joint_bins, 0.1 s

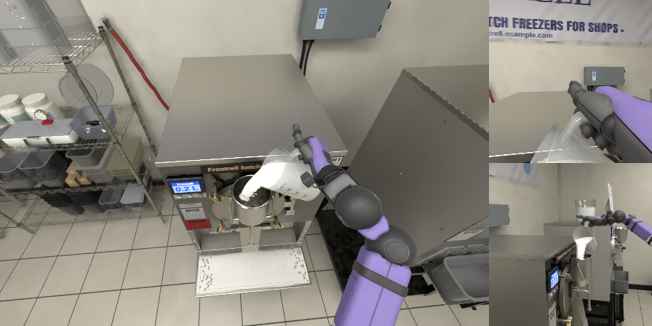R joints 34 39 90 -60 -39 77, 674 -162 1463, 60 51 -62, 80 -41 44, 0, tips 53 100 78, 21 31 62, 5 27 57, -11 24 49, -29 42 73. Torso joints 593. Base. Head -5 48. Camera 278 -7 1875, 67 -6 -74, -9 -100 0

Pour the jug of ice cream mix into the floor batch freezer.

126 129 130 127 124 123 0 128 128 128 128 128 128 128 128 128 128 128 128 128 128 128 128 128 128 128 128 128
